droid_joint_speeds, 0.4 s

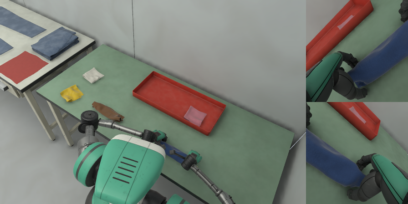R joints 80 53 -84 128 37 -78 76, 473 -104 16, 1 0 -100, 100 6 1, 61, tips 15 9 124, 24 85 125, 6 86 125, -10 40 66, -21 39 60. L joints 80 54 -84 128 37 -76 75, 469 106 15, 0 -1 -100, -100 8 0, 64, tips 15 -7 124, 24 -86 125, 6 -86 125, -10 -40 66, -21 -39 59. Torso joints 184. Base. Camera -180 -266 1274, 54 36 -76, 58 -81 3

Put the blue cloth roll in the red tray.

[0.00, 0.00, 0.00, 0.00, 0.00, 0.00, 0.00, 0.51, 0.000, 0.013, 0.000, 0.000, -0.016, 0.000, 0.000, -0.016, 0.000, 0.000, 0.000, 0.000, 0.000, 0.000, 0.000, 0.00, 0.00, 0.00, 0.00, 0.00, 0.00, 0.00, 0.48, 0.000, -0.012, 0.000, 0.000, 0.016, 0.000, 0.000, 0.015, 0.000, 0.000, 0.000, 0.000, 0.000, 0.000, 0.000, 0.000, 0.000, 0.000, 0.000]
